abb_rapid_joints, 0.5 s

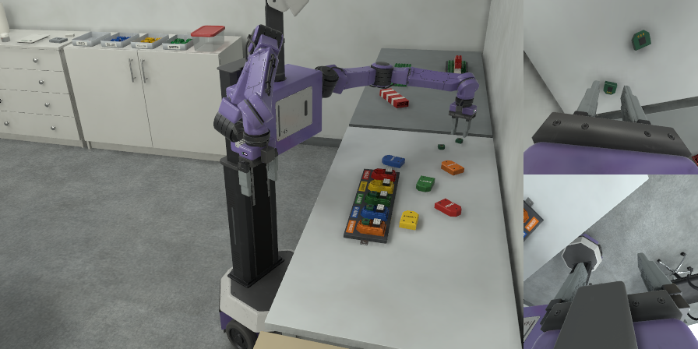R joints 162 -17 -49 111 50 -84 -31, 372 -444 1069, 0 0 -100, 0 -100 0, 94. L joints 65 77 113 55 55 103 -144, 457 675 831, 0 -1 -100, -100 -1 0, 40. Torso joints 682. Base. Camera 1239 -1333 1778, -61 63 -48, 74 67 -5
T_ROB_R: MoveAbsJ [162.0,-16.6,-49.0,111.1,50.2,-84.2,-31.1], vmax, fine, tool0;
T_ROB_R: g_MoveTo 94.0;
T_ROB_L: MoveAbsJ [65.0,76.7,112.7,55.2,54.7,103.3,-143.9], vmax, fine, tool0;
T_ROB_L: g_MoveTo 39.8;
Set_torso [681.8];
Set_base [0.0,0.0,0.0];

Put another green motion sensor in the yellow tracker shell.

T_ROB_L: MoveAbsJ [65.3,74.8,112.3,50.1,54.6,102.0,-149.2], vmax, fine, tool0;
Set_base [-0.2,0.0,0.0];
